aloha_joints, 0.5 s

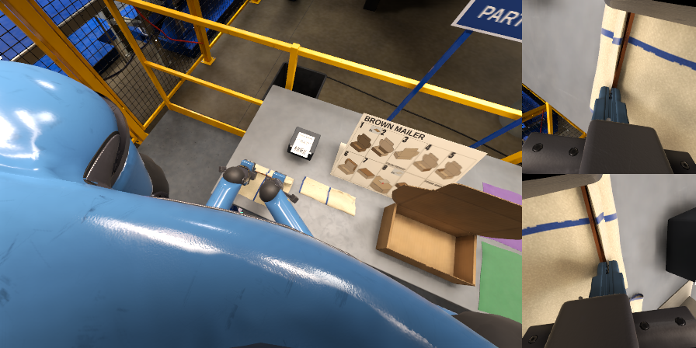R joints -55 3 84 -30 -68 -29, 421 88 29, 57 1 -82, 82 1 57, 2. L joints 2 -22 107 1 -50 -91, 417 222 30, 56 0 -83, -83 -1 -56, 2. Torso joints 746. Base. Camera 84 25 868, 36 17 -92, 42 -91 0
[0.028, -0.386, 1.866, 0.018, -0.880, -1.595, 0.02, -0.955, 0.052, 1.458, -0.520, -1.178, -0.503, 0.02, 0.746, 0.000, 0.000, 0.000]

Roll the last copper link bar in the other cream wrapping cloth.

[0.029, -0.391, 1.876, 0.015, -0.878, -1.596, 0.23, -0.957, 0.054, 1.464, -0.526, -1.192, -0.507, 0.24, 0.746, 0.000, 0.000, 0.000]
